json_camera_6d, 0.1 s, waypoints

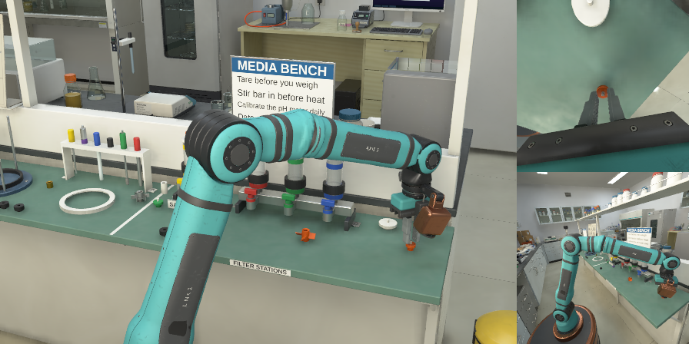R 385 164 1573, 1 92 38, 93 -15 33, 17. Camera 796, -1 -92 -38
{"arm": {"position": [0.385, 0.164, 1.573], "rotation": [-0.361, -0.352, 0.863, 0.932, -0.148, 0.330], "gripper": 0.017}}

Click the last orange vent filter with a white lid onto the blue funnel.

{"arm": {"position": [0.386, 0.170, 1.575], "rotation": [-0.361, -0.352, 0.864, 0.932, -0.148, 0.330], "gripper": 0.017}}
